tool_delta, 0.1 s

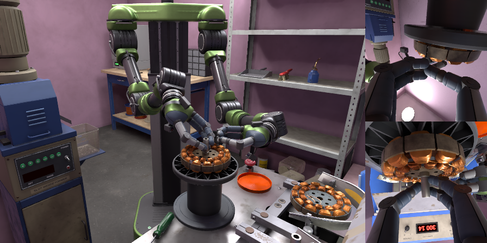R 59 278 618, 62 61 -49, 62 0 78, 8, tips 0 -15 146, 12 12 147, -12 8 146. L 101 285 664, -97 0 -24, 24 0 -97, 0, tips 0 6 129, 12 -4 130, -12 -4 130. Camera 480, 0 33 94, 100 0 0

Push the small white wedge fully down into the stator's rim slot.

R500502501500500500492t500508497i500496498m500499499 L504499499500500500500t500499499i500501500m500502499
